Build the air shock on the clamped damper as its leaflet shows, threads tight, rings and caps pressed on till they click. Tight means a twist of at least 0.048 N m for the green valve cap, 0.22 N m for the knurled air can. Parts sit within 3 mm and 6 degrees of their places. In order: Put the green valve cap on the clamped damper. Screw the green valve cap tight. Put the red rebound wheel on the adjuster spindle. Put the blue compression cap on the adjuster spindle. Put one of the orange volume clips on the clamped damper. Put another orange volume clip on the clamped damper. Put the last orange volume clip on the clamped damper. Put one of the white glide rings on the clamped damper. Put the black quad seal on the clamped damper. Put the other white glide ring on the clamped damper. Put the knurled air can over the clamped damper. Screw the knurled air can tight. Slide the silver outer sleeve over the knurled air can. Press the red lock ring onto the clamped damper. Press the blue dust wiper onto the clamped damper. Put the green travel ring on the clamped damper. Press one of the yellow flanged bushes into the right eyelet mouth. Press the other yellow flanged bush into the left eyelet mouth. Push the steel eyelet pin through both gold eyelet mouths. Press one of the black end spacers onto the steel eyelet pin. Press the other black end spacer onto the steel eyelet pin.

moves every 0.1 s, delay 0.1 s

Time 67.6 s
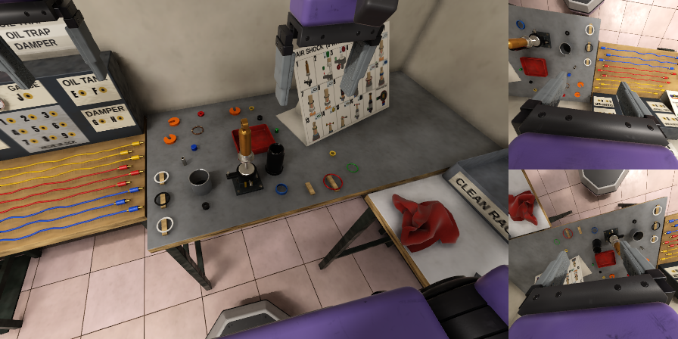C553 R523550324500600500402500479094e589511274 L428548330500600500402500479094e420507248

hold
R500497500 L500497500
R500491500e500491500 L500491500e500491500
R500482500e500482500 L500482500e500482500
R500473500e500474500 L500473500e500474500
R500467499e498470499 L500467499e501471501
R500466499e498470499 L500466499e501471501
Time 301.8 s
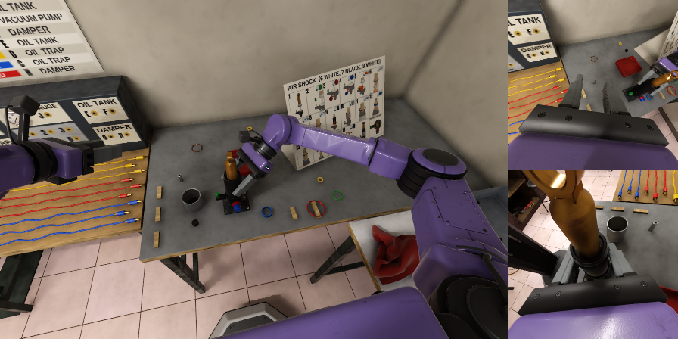C552 R482636339425559471464499593054e595591312 L420593337524561576595500470039e366574224

R501499504499545501500
R502499503499540502500e524489485
R502499502499536502500
R502499501499532502500e511505490
R502499501499532502500
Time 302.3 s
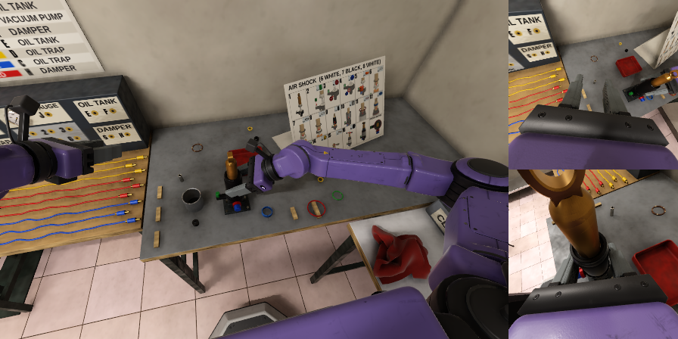C552 R483636341421559513516499599054e605587306 L420593337524561576595500470039e366574224

R501499501500534502490
R500499502500537501490
R500499503500542501490
R501499504500547502500
R502499505501552502500
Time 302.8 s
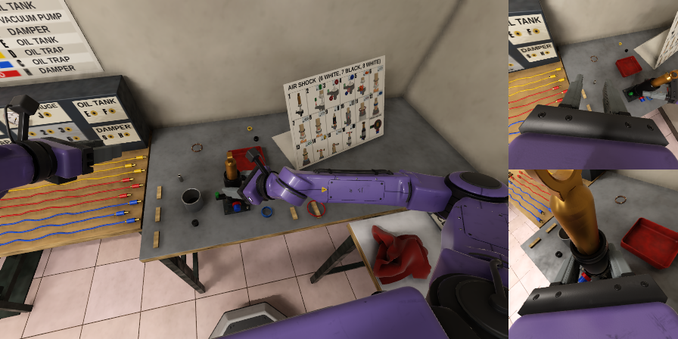C553 R484636341441559555567499574052e600598305 L420592337524561576595500470039e366574223

R502499505501554502500
R503499505500555502500
R503499504500555502500
R503499503500550502500e420485525
R503499502500540502500
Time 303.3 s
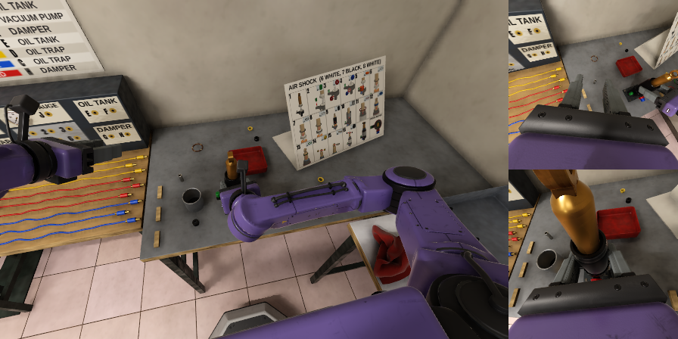C552 R486636342488558581599499515052e571600318 L420592337524561576595500470039e366574224

R502499502500527502500
hold
hold
hold
hold
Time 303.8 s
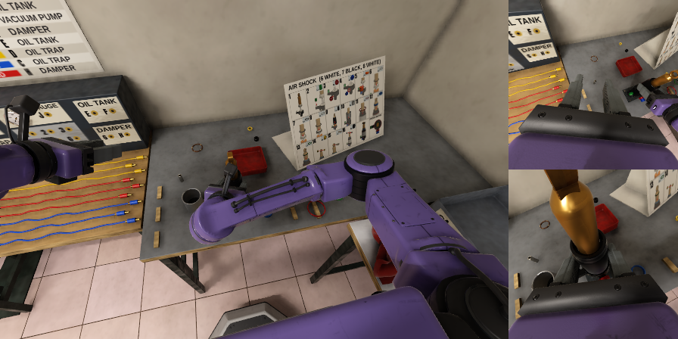C553 R486636342512558581599499485051e560596320 L420593337524561576595500470039e366574223

R501500500500500500500
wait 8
R500500500500500500516
hold
hold
hold
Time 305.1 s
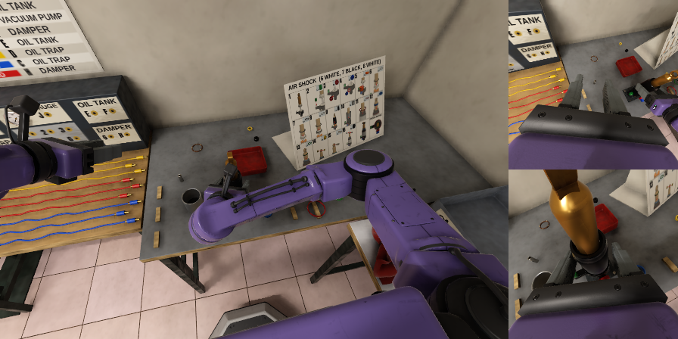C553 R486636342512558581599499485067e560596320 L420593337524561575595500470039e366574223

R500499500500498500500
R499499501500490501500
R499499502500477501500
R498500503500461500500
R497500501500449500500
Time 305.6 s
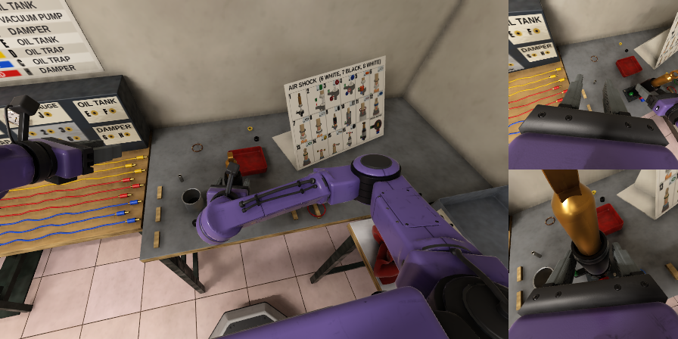C553 R486636343496558581600499505067e570601317 L420593337524561575595500470039e366574223

R496500499501441500500
R495500495500438501500e587496462
R495499493500441502500e572485466
R495498493499446502500e554477475
R496497494500451503500
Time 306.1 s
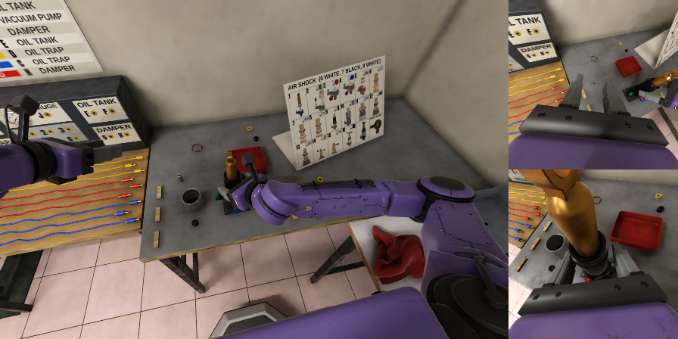C553 R483637341440560554566499575067e600600305 L420592337524561576595500470039e366574223

R498497496500456503500
R499497498500461503500e511470502
R500496500500464502500e503479505
R500497500500465501500e496490507
R500497499500463501500
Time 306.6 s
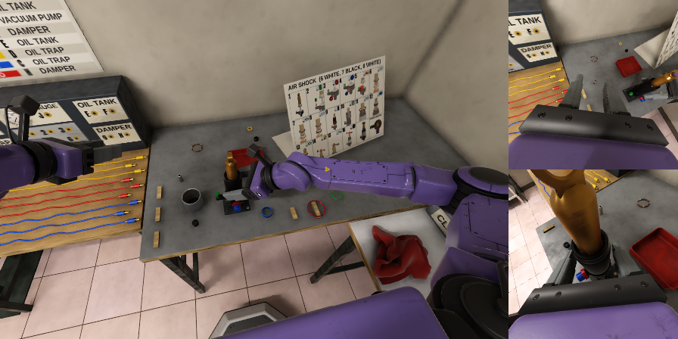C553 R483636340420559510512500599067e605590305 L420593337524561576595500470039e366574223

R499497497500459501500
R499497495499455502500
R500498494499449502500
R501498494499441502500
R502498494500435502500
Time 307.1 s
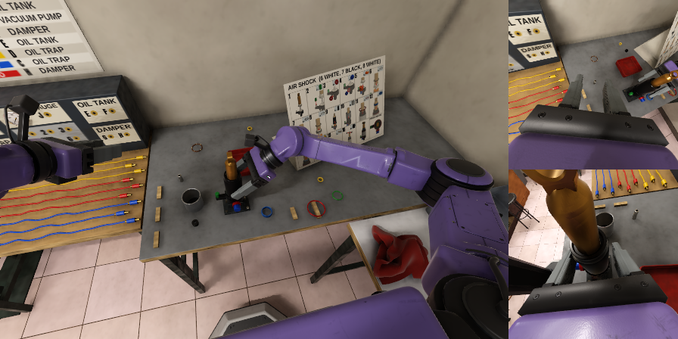C553 R483637339428559464455500589067e592592313 L420592337524561576595500470039e366574223

R503497494499431501500
R504497496499438501500
R503496497499449500500
R502496499500466500500
R502497499501481499460
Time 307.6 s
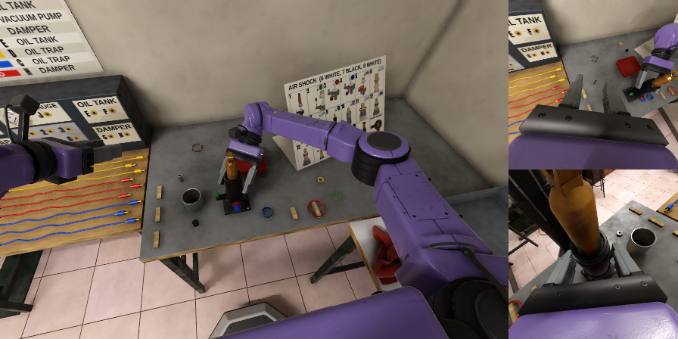C553 R485636337474557422405499531067e557584322 L420593336524561575595500470039e366574223

R502499500501492499460
R502500500501498499460
R501500500501499499490
R501500499501500499490
R500500499500505499490
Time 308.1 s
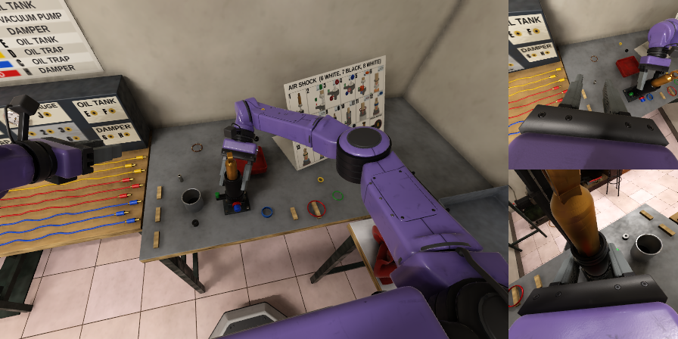C553 R485635337480558421403500524053e553583322 L420593336524561575595500470039e366574223

R500501499500512500500
R499501500500525500500
R498501500500538500500
R497501501500548500500
R497501502500553500500
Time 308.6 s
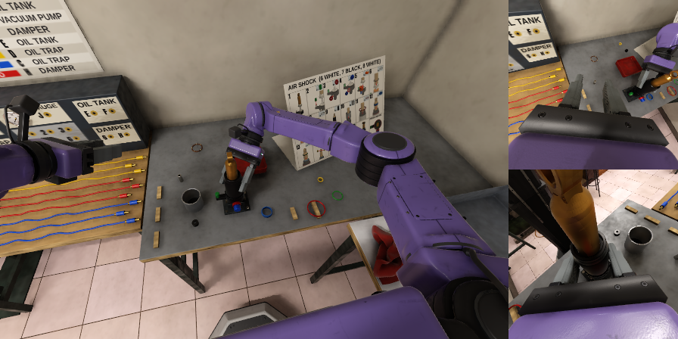C553 R484636338454558433418499557052e572588321 L420592337524561575595500470039e366574223

R497501502500555499500
R497501503499556499500
R498500503499554500500
R498500503499549501500
R499500503499545501500
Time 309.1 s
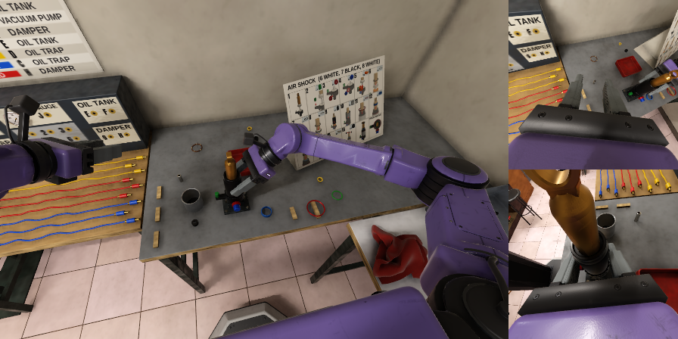C552 R483636340420559488485499599052e598591309 L420592337524561576595500470039e365574224

R499500502499540501500e523491485
R499500502499537502500
R499499501499534502500
R499500501499534502500
R499500502499536502500
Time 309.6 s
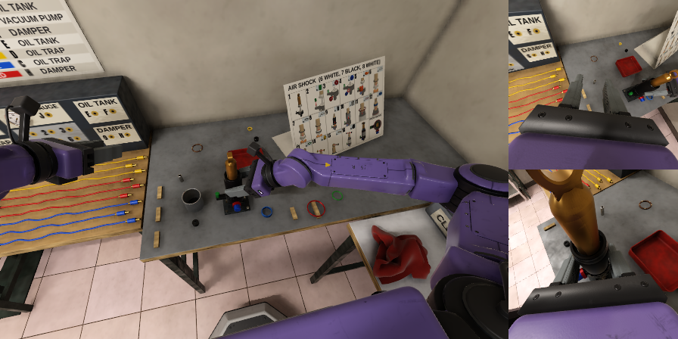C553 R483636341424559525531499595052e605591304 L420593337524561576595500470039e366574223

R500500502500538502500e486532498
R500500503500543502500
R501499504500549502500
R502499504500553502500
R502499505500555502500e429521528
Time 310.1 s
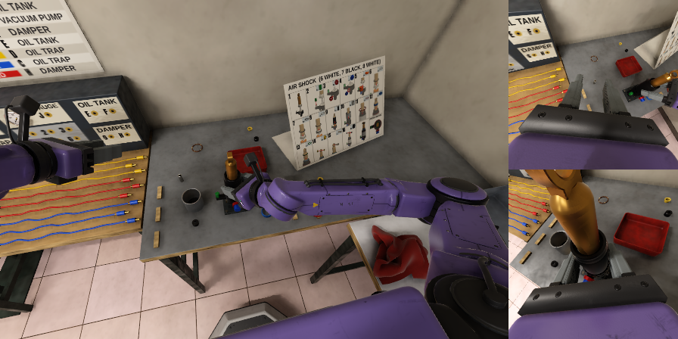C552 R485636342457558569585499553052e595602307 L420593337524561576595500470039e366574224

R503499504500555502500e420508530
R503499504500554502500e415493529
R503499504501547501500e425482525
R502499504501537501490
R502499503501523502500
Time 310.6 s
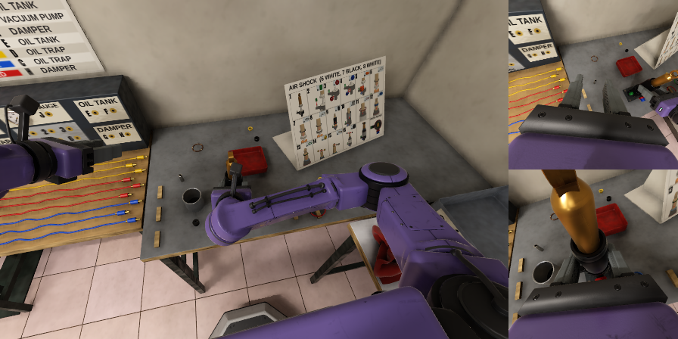C552 R486636342505558581600499494051e565600318 L420593337524561576595500470039e367574224

hold
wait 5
R501500501500500500500
hold
hold
hold
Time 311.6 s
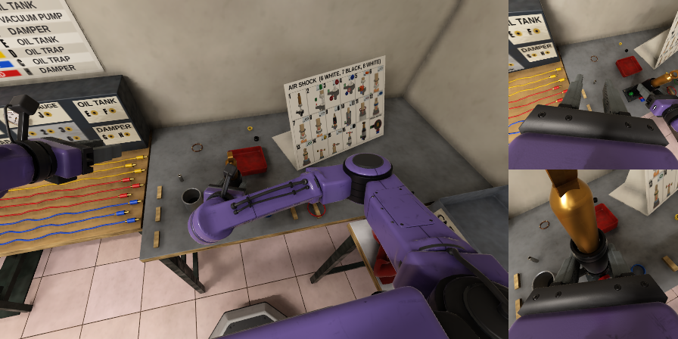C553 R486636341513558581599500485050e560598319 L420592337524561575595500470039e366574223

R501500500
hold
hold
hold
R500500500500500500517
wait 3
R500499501500499500500
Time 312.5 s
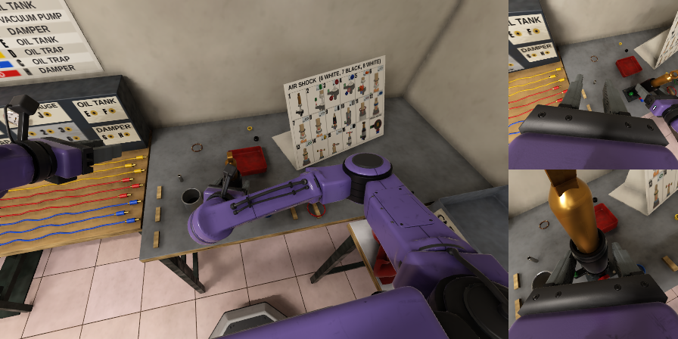C553 R486636341513558581599500485067e559598319 L420592337524561575595500470039e366574223

R500499502500491501500
R499499503500480501500
R498500504500464500500
R497500502500451500500
R496500500501442500500
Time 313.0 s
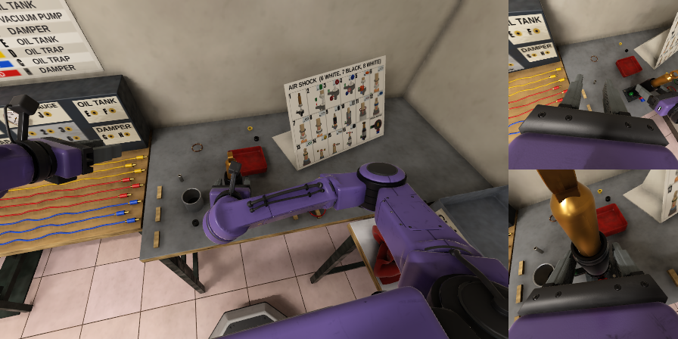C553 R485636343481559579597499524067e575605314 L420592336524561576595500470039e366574223

R495500496500437501500
R495499494500440502500
R495498493499445502500
R497498493499451503500
R498497495500456502500e525466495
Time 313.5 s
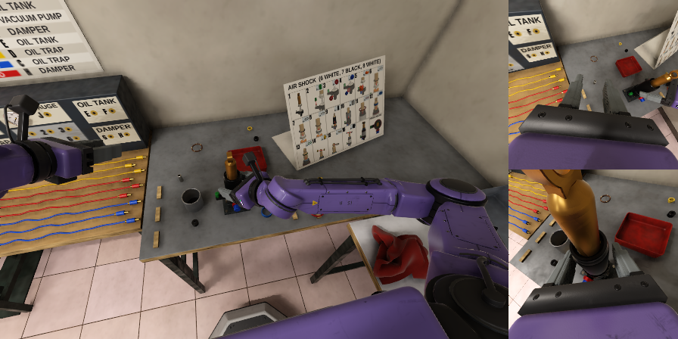C553 R483637341435560547558499582067e602598304 L420592337524561576595500470039e366574223

R499497497500460503500e513469501
R499496499500464502500e504476505
R500497500500466502500e497485507
R500497500500465501500
R499498498500461501500
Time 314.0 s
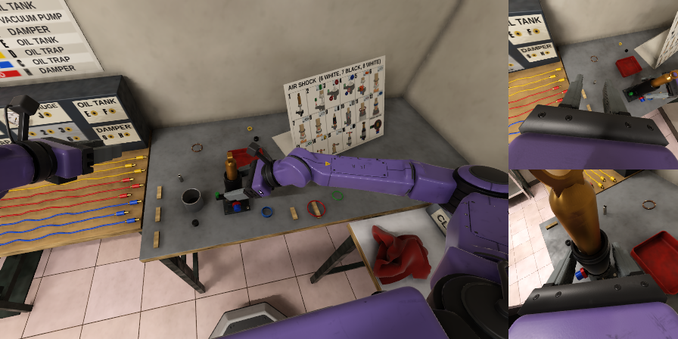C553 R483637340420559508510500599067e604590305 L420593337524561576595500470039e366574223

R499497496499457501500
R499498494499451502500
R501498494499443502500
R502498493499436502500
R503497494499432501500
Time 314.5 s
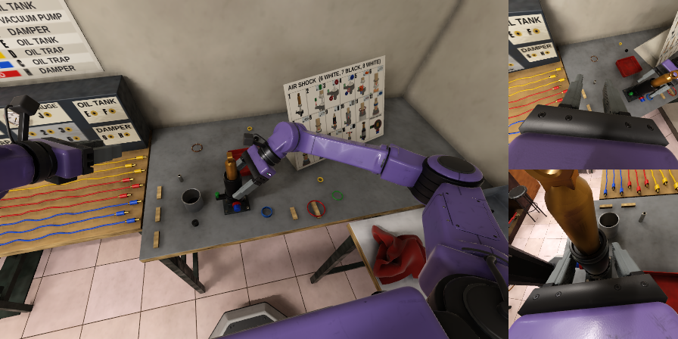C553 R484637338437558448436500577067e587591315 L420592336524561576595500470039e366574223

R504497495499435501500
R503496497499446500500
R503496498500461500500
R502497499501477499500
R502499500501489499460
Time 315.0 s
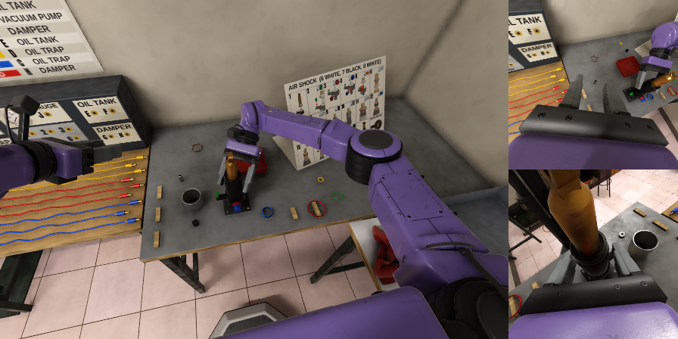C553 R485636337477557421404499528067e556584323 L420593337524561575595500470039e366574223

R502500500500496499460
R501500500500499499460
R501500500500499499490
R501501499501502499490
R500501499501508500490
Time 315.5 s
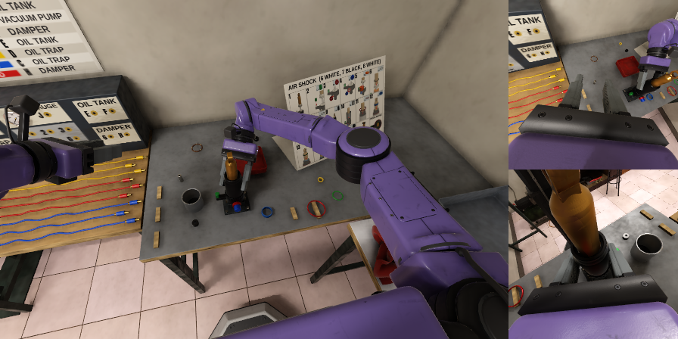C553 R485636337479558421403500526053e553583322 L420593336524561575595500470039e366574223

R499501499500518500500
R498501500500530500500
R497501500500539500500
R497500501500545500500
R497500501500547500500
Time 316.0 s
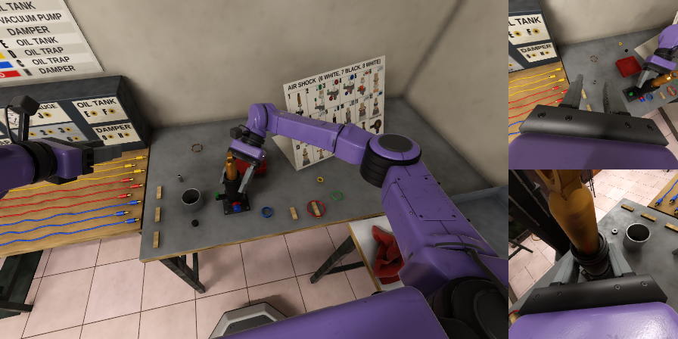C553 R483636338447558439424500565052e573588320 L420593336524561575595500470039e365574223

R497499502499548500500
R498499503499548500500
R498499503499548500500
R498499503500547501500
R499499503500543501500
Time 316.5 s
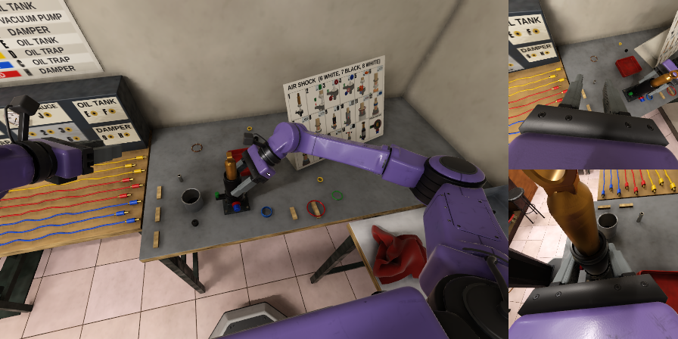C552 R483636340422559480475500597052e597591310 L420592337524561576595500470039e365574224

R499499503500539501500
R500499503499535501500e517490490
R499499502499533502500
R499498501499532502500
R499499502500534502500
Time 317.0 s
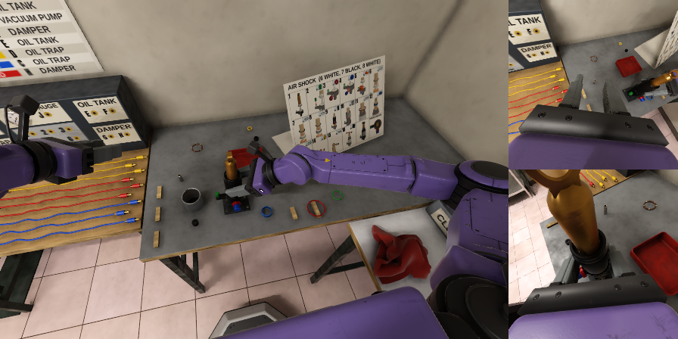C553 R483636341422559521526499597052e605588305 L420592337524561576595500470039e366574224

R499499502500538501500
R499498503500542501500
R499498505501545501460
R499497506501547501490e457531516
R500497506501549502490
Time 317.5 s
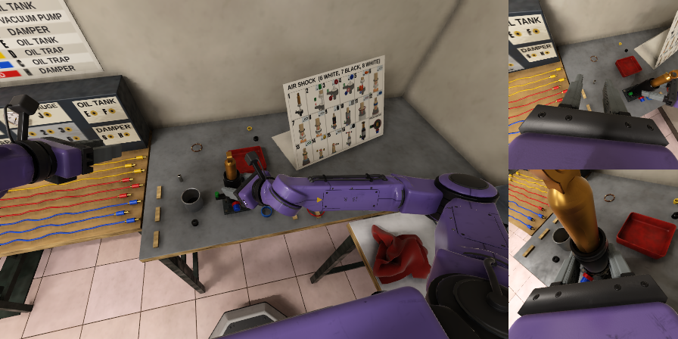C552 R484636341445559559573499568051e598599307 L420592337524561576595500470039e366574224

R500497506501546502490
R501498505501538501500
R500499505500528501500
R500499504
hold
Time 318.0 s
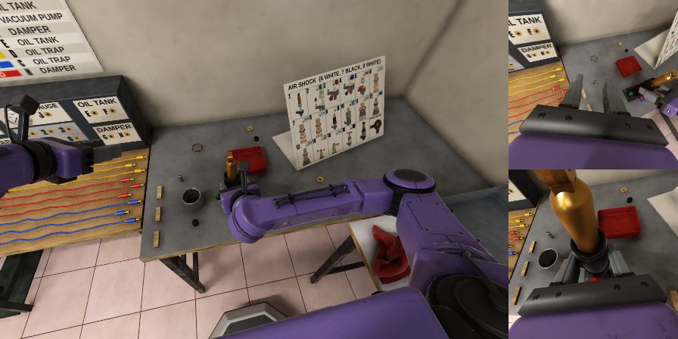C552 R485636342479558579597500526051e580603314 L420592337524561576595500470039e366574224

R499500504500503500500
hold
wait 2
R500501501500500500500
hold
hold
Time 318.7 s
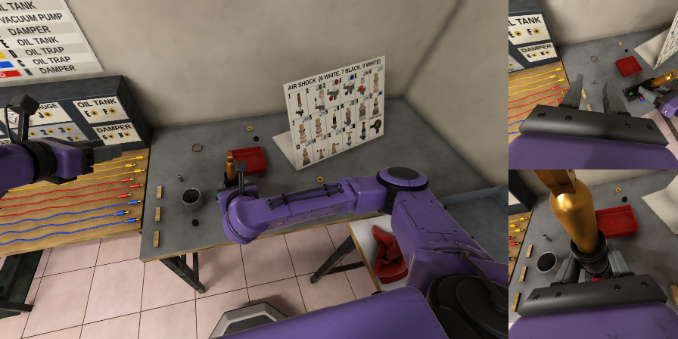C553 R485636342480558579597500525050e578603314 L420592337524561576595500470039e366574223

hold
R500500500
hold
hold
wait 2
R500500500500500500516
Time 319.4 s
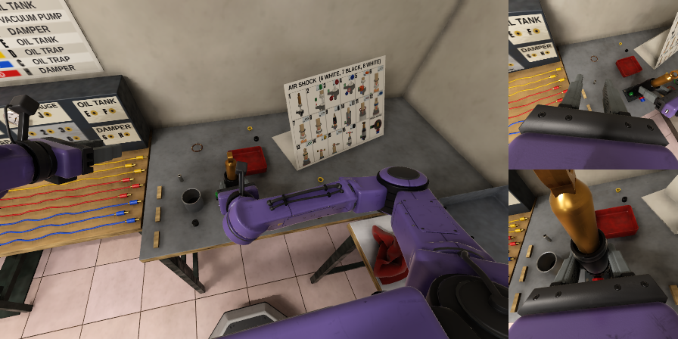C553 R485636341480558579597500525050e578603314 L420592337524561575595500470039e366574223

hold
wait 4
R501499499
R502497496500501500500
R504494489
R505491481
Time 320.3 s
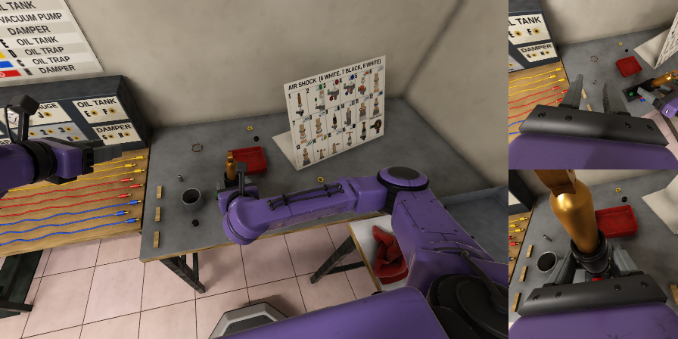C553 R485635341480558579597500524066e578603314 L420592337524561575595500470039e366574223

R507488473
R506487469
R500488469
R491491471
R474494476500501500500
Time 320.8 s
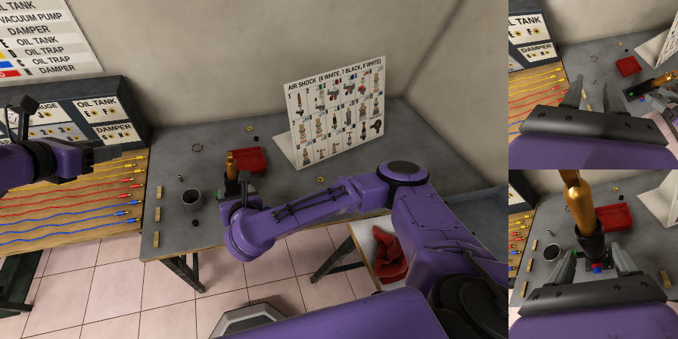C553 R486630329480558579597500524066e575599317 L420592337524561576595500470039e366574223

R458498481500502500500
R447504487e435503503
R442509493500502500513e437509496
R446518501499502500500
R452527509
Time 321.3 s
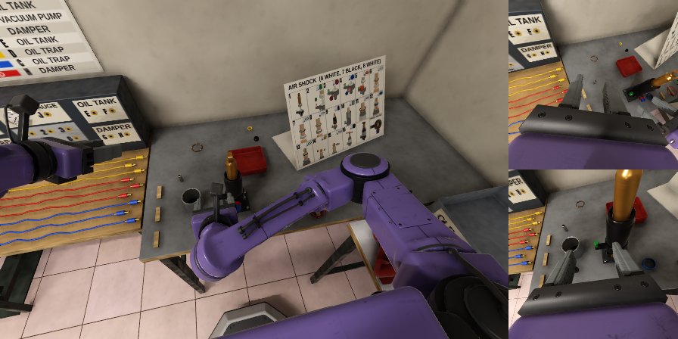C553 R470631324483557580598500521079e552599318 L420592337524561575595500470039e366574223

R462535517500501500500
R469540521500501500500
R478535519500501501500
R485527515
R492515508500500501500
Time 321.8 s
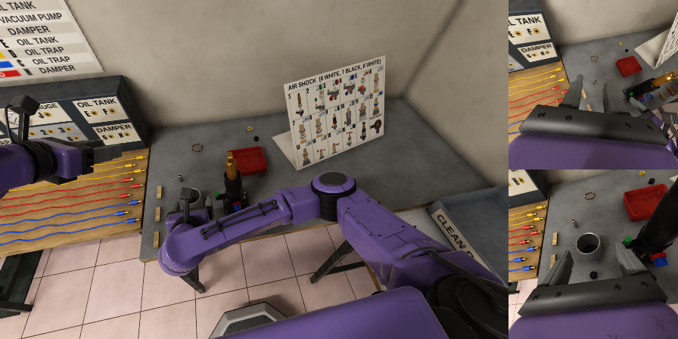C553 R455646331485558580598500519079e543609312 L420593336524561575595500470039e366574223

R497508504
hold
hold
hold
R500500500
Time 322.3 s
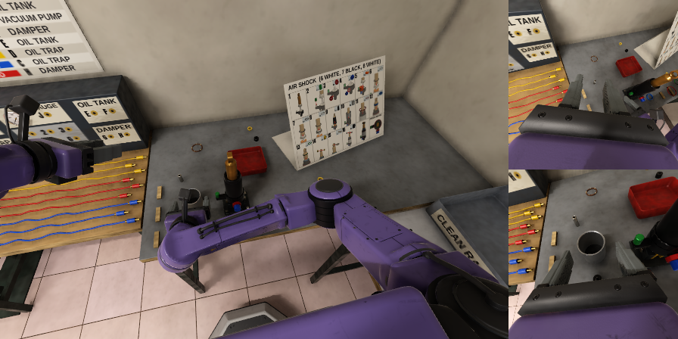C553 R454648332485558580598500519079e543610311 L420593337524561575595500470039e366574223

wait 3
R499502503500500500489
R498505507
R496510514
R495514519
R495517521
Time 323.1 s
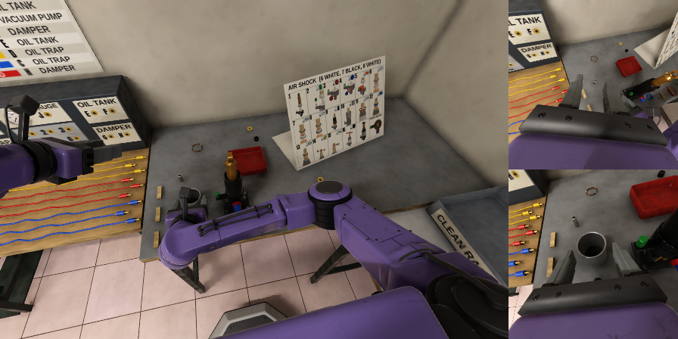C553 R452651337485558580598500519068e543612310 L420593337524561575595500470039e366574223

R495517519
R497514513500499500500
R498510508
hold
hold
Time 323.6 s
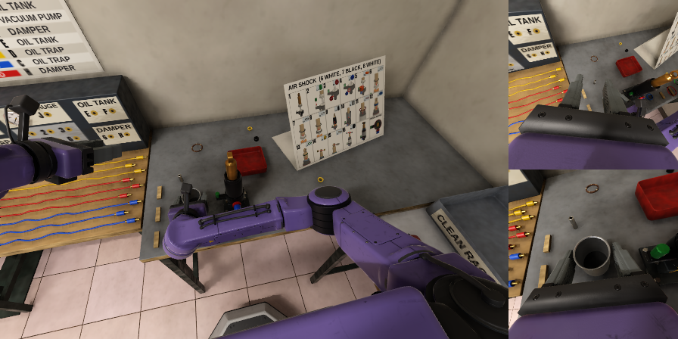C553 R451656341484558580598500519068e543614309 L420593337524561575595500470039e366574223

hold
R500500500500500500481
hold
hold
hold
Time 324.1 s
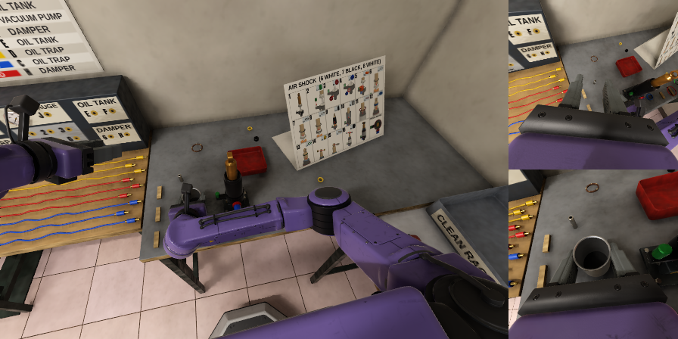C553 R451656341484558580598500519059e543614309 L420593337524561575595500470039e366574223

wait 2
R500495500
R500489500e502499501
R501477499500498500500
R502466499499495500500
R504453498498489499500
R506444498497484499500
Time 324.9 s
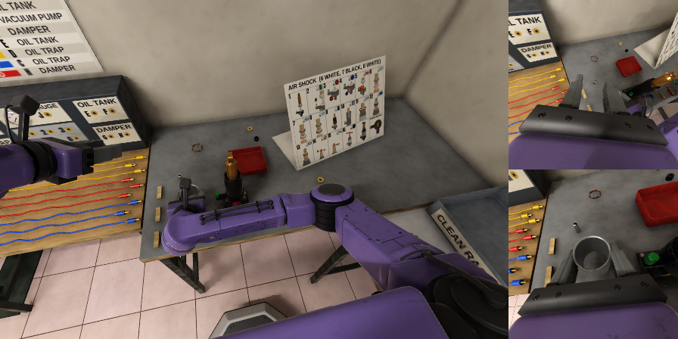C553 R452646341480559579597500524059e545611311 L420593337524561576595500470039e366574223

R508439498497480498500
R509436497497477498500e534479515
R509434497498476499500
R509433496498475499500
R509433496499475500500
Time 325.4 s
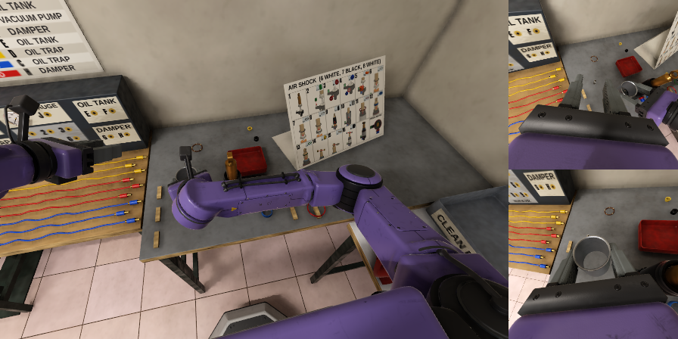C553 R455618339457563565584499555059e558602317 L420592337524561576595500470039e366574223

R509434496499475500500
R513438496500475501500e529486503
R518443497500475501500
R528453500501475502500
R538463503501476503500
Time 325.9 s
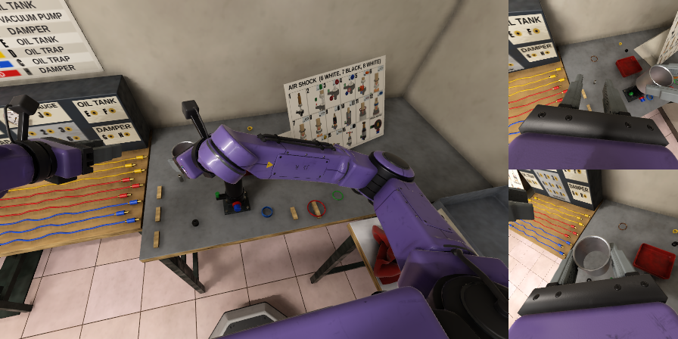C553 R461597338439563549563500578059e571596319 L420592337524561576595500470039e366574223

R548474506502476504500
R553482507502477504500e566499475
R549491506502480503500e563492474
R540497505502484503500e552486476
R525503503501490502500e536489482
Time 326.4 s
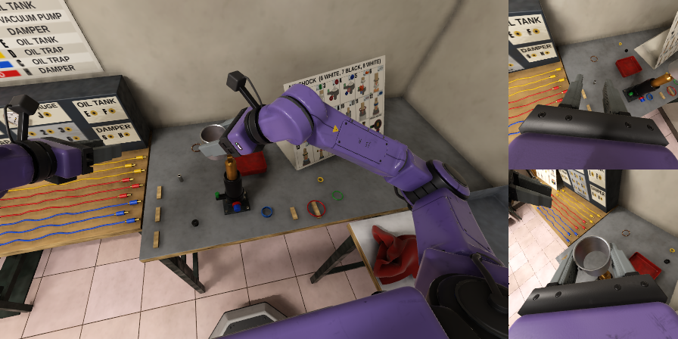C553 R480590340424558529535500593059e595595310 L420592336524561576595500470039e366574223

R514506502e522492488
Re511496494
R502504501500499500500
hold
hold
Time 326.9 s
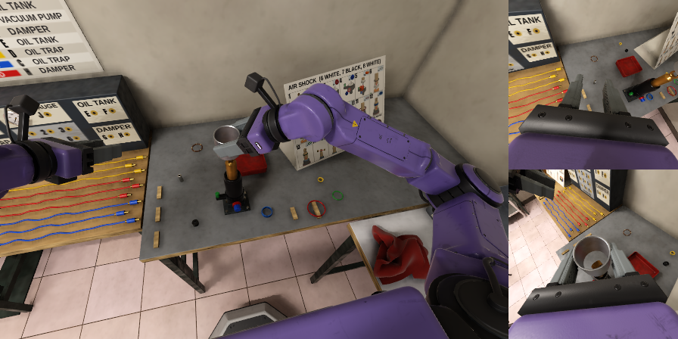C553 R483592341423557527532500595059e600593307 L420592336524561575595500470039e366574223

hold
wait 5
R501503500e503495499
R501509500e507494497
R501517500e508497495
R501528499
